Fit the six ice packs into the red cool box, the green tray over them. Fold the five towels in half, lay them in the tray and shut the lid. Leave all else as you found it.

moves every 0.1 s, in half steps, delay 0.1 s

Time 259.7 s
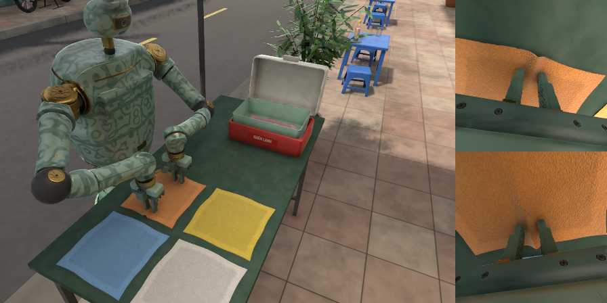C536 R433712453500600500590500457024e391633400 L453711494500600500590500457021e478665562

L501504501500500500497
R497504500501500501497
L503504500500500500497
R500504500500500500497
L501504501501500499497
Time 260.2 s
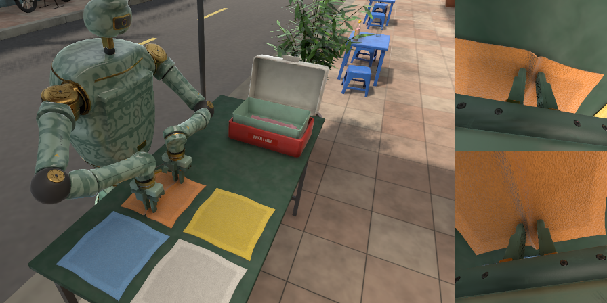C536 R433712453500600500590500457018e391633400 L453711494499600500590500457017e478665562

R500504500500500500497
L501504501500500500497
R499504499501500501497
L503504500501500499497
R499504499500500500497
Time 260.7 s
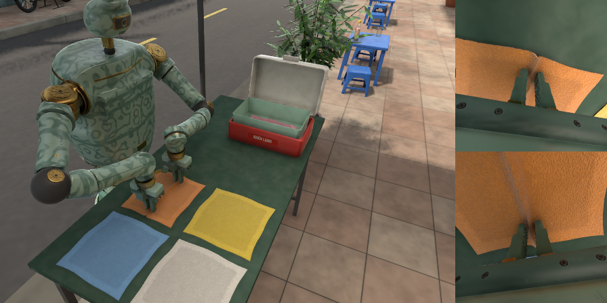C536 R433712453500600500590500457014e391633400 L453711494499600500590500457012e478665562

L503504500501498499497
R499504499500500500497
L503504500500500500497
R500504500499500501497
hold
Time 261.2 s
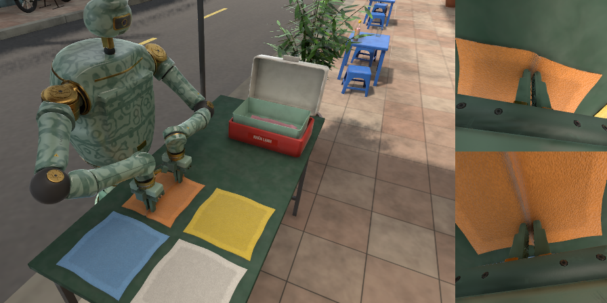C536 R433712453501600500590499457006e390633400 L453711494499600500590501457004e478664562

hold
R499492499501500501497 L501492501500500497497
R499476499 L500476500
R500458500500502500500 L500458500
R499444501 L500446500500502500500
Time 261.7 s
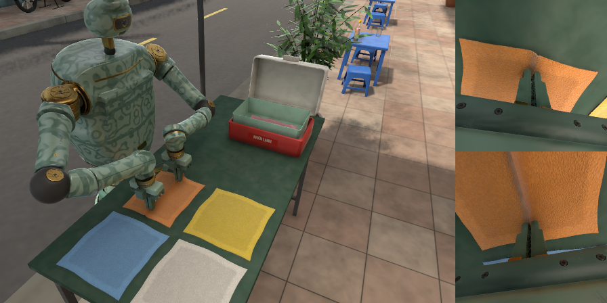C536 R433709453500600500590500457004e391631399 L454708494500600500590500457003e479663561

R499432501 L500434500
R497424500500502500500 L499426499e527450482
R499420499 L497422500501502501500
R500420500 L499424501
R509422497500498500500 L501422499500500500500
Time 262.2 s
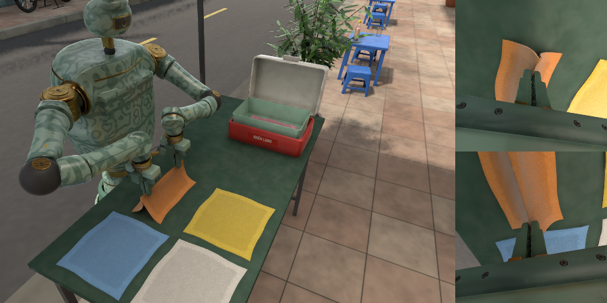C536 R433689453501600500589499455004e389623397 L454690494500600500590500455003e486650557

R517426492499494501500 L506424494500494500500
R531432487499488501500 L513430490500486500500e517438486
R546442481500482500500 L519436488501480501500e513446490
R557452476500476500500 L523446484500476503500
R562458472500474500500 L525454482500472500500
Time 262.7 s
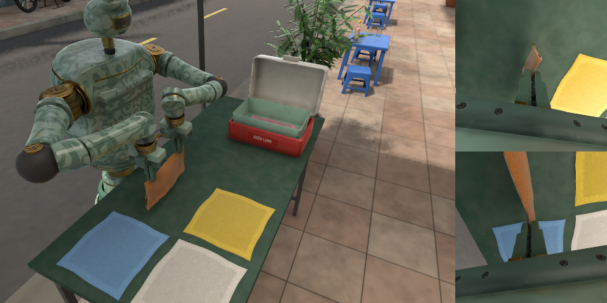C536 R441671449500600500594500465004e391612397 L457671492500600500594500466003e492633553

R566460471500474500500 L525460482499472499500
R567462472499472499500 L523464481499472499500
R566466474499472499500 L525466479500472500500
R567468475499472499500 L526466478500472500500
R569468476499472499500 L523468478499472501500
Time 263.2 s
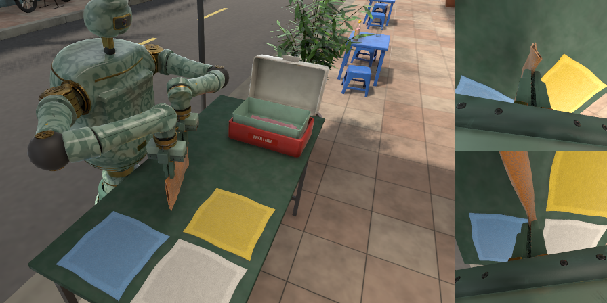C536 R458662442500600500599500489004e399605400 L464661486500600501600500491003e493621551

R569466476499470499500 L523470478497472500500
R570468478500470500500 L525470477499472499500e495476486
R570468478501470499500 L525468474500472500500
R571470479500470497500 L523470472500472500500
R570468481499470499500 L523470472500472500500
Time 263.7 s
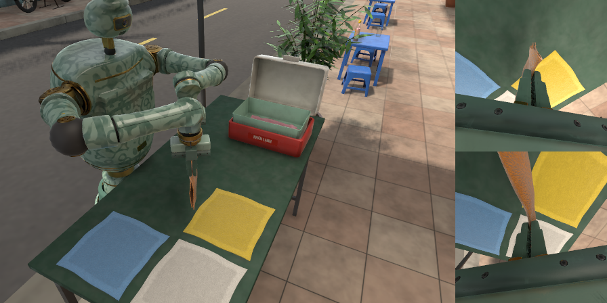C536 R477653435499600501599501516004e410599407 L471653479500600500599500517003e492613548

R568470482499472499500 L523472472499472499500
R568472485499472499500 L525472471499472499500
R564474486499472499500 L523474472499474499500
R558476486497474497500 L521476472500476500500
R550480489499478496500 L519480476500478500500
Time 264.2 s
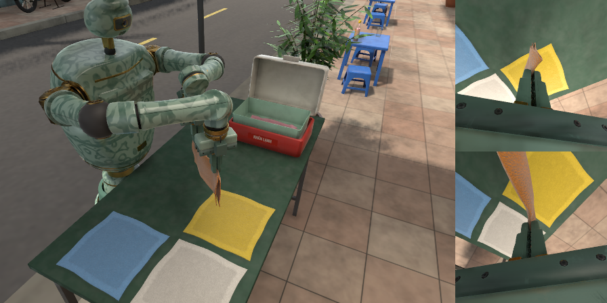C536 R495646431499600501591501541004e423594418 L477646472500600500591500541003e489605542

R541484491499482499500 L516482479499482499500
R536486494500484500500 L512486483499486499500
R528488495499488499500 L510488488499488499500
R514494498499494499500 L504492493
R504496499 L500496497
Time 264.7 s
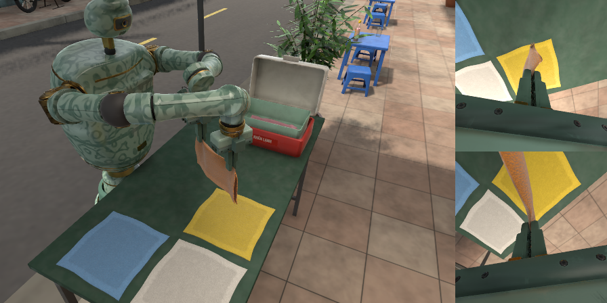C536 R505642428500600500585500553004e433593429 L481642467500600500584500554003e485601538

hold
hold
hold
hold
hold
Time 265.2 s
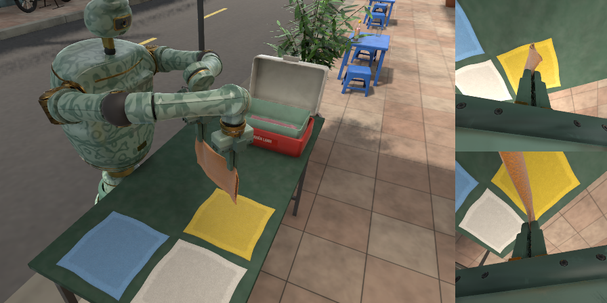C536 R505642428500600500585500553004e433593430 L481642467501600500584500554003e485600538

hold
hold
hold
B500505506
B501517520
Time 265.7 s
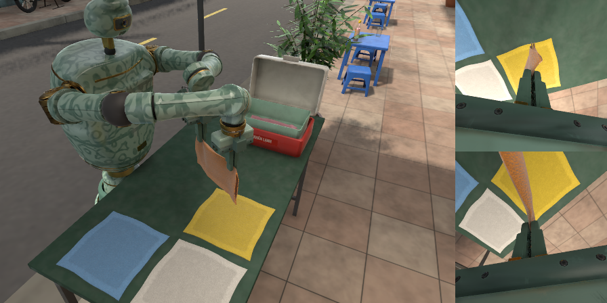C536 R505642428500600500585500553004e433593430 L481642467501600500584499554003e485600538

B502532537
L505498511499498501500 B503545552
B502552561
L498498504499500501500 B502553562
L494498500 B502547556
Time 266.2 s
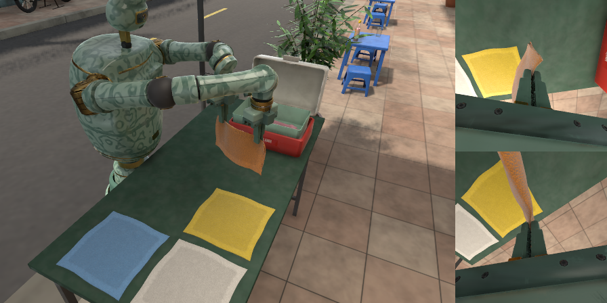C536 R531642470500600500574500567004e456593455 L501642504500600500574500567003e491600569

B502536543
B501521526
B501509511
B504508510
B508515519
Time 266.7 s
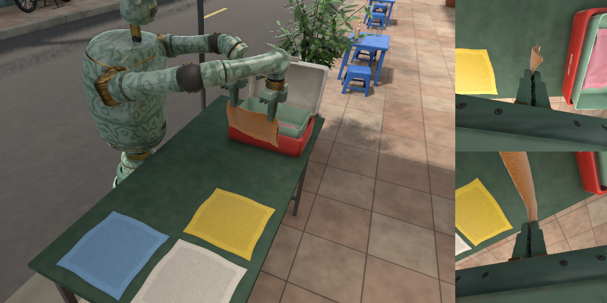C536 R543642500500600500566500575004e474593481 L509642530500600500566500575003e493601599

B513525532
B516532541
B517536546
B518537548
B518537547
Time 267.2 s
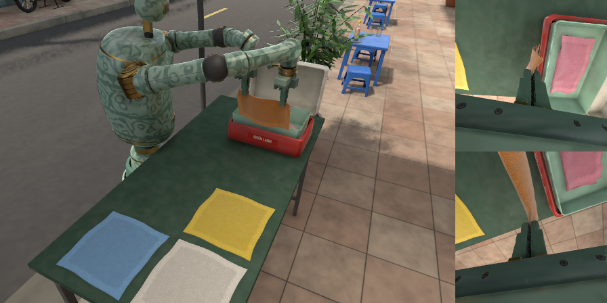C536 R561642535500600500556500583004e492593504 L523642560500600500555500583003e497600623

R499498501500498500500 B516534543
B513528536
B510521527
B506512516
hold
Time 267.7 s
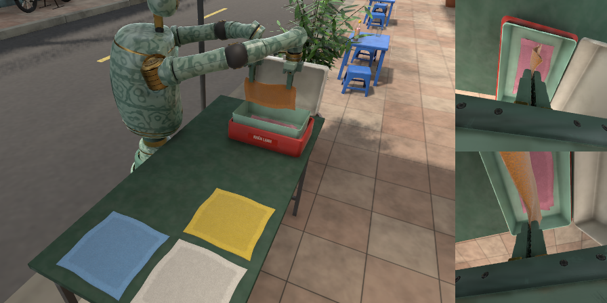C536 R573642572500600500543500590004e510593535 L532642592500600500544500590003e498600653

hold
hold
hold
hold
hold
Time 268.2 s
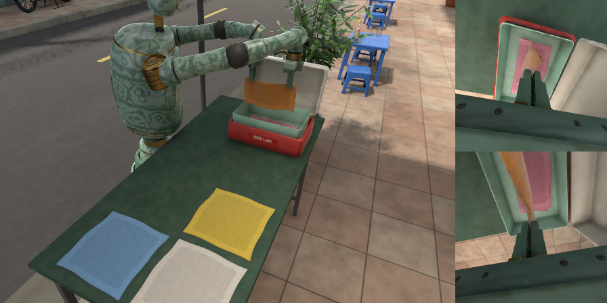C536 R573642573500600500543500590004e511593536 L532642592500600500543500590003e497600655

hold
hold
hold
hold
hold
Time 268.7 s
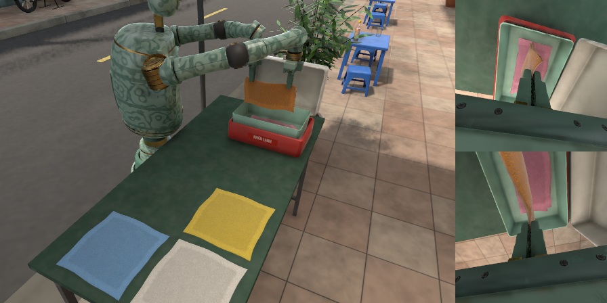C536 R573642573500600500543500590004e511593536 L532642592500600500543500590003e497600655

hold
hold
hold
hold
hold
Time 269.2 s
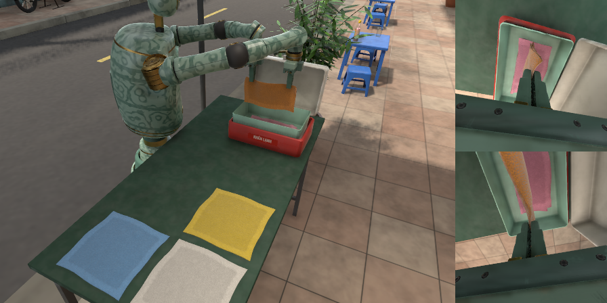C536 R573642573500600500543500590004e511593536 L532642592500600500543500590003e497600655

hold
hold
hold
hold
hold
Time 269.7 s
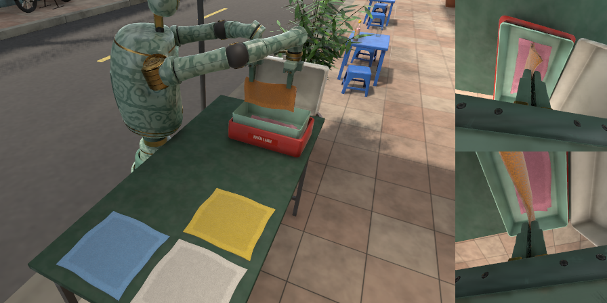C536 R573642573500600500543500590004e511593536 L532642592500600500543500590003e497600655

hold
hold
hold
hold
hold
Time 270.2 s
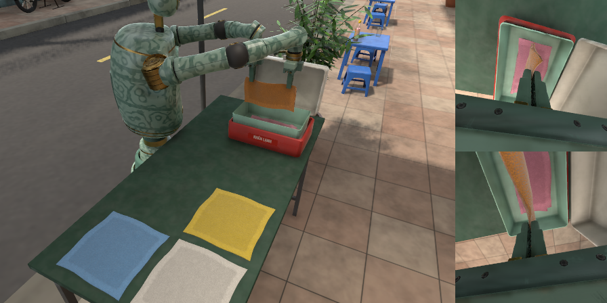C536 R573642573500600500543500590004e511593536 L532642592500600500543500590003e497600655

hold
hold
R510512507511500495500 L511510509511500495500
R522524515521500491500 L525524518521500491500
R526532516526500489500 L529532522524498488500
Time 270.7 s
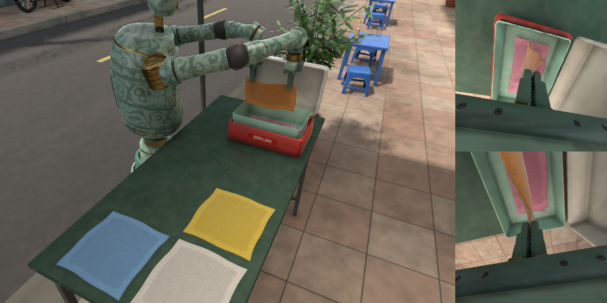C536 R574644574502600505543494590004e511594535 L533644594502600505543494590003e497600654

R526534522524500488500 L529534525524498488500
R522536526520500489500 L523536528520500489500
R519538526516500491500 L518536527514500492500
R516540526513500493500 L516538529511500495500
R513540526511500495500 L515540527510500496500
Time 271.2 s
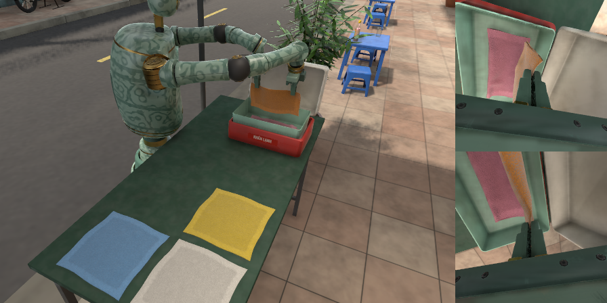C536 R581654580511597523542475587004e512603531 L540653600511597523541475587003e497604650

R512538527510500496500 L512540527509500495500
R512538527507500496500 L511538526509500495500
R506540521504500496500 L509540521
R503544509 L505544511
R496542490499500501500 L496542493497500500500
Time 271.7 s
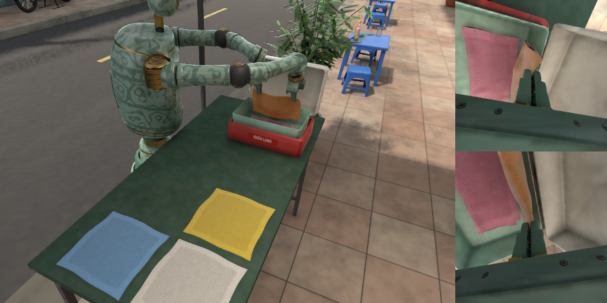C536 R583665586514595529541468586004e513611534 L544665607514595529541468586003e498610653

R488538476493500504500 L486540477494500503500
R484536468490500504500 L484538468490500504500
R483536467490500504500 L483536467490500504500
R484536468489500505500 L483536467490500504500
R484536466489500505500 L483536467489500505500
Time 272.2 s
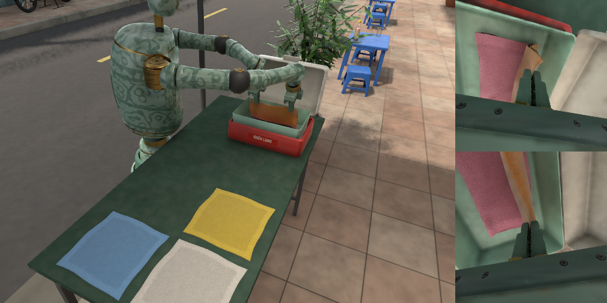C536 R580676579511597522542476588004e513616531 L540675600511597522542475587003e498618651

R483536467489500505500 L483536467489500505500
R483538467489500505500 L483536467489500505500
R484536468489500505500 L484536466489500505500
R484536468489500505500 L484536468489500505500
R485532470489500505500 L485534470489500503500
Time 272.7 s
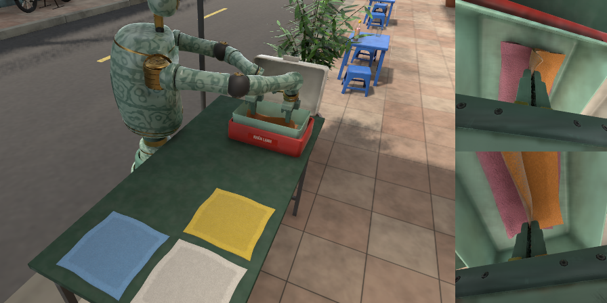C536 R576686570506599512543487589004e512618527 L536686591505599512543486589003e497625647

R485530473489500505500 L485532473489500503500
R488526476490500504500 L488528476489500505500
R489524480490500504500 L489524480489500505500
R492520483491500505500 L491518484490500504500
R493514487493500504500 L493514487493500504500
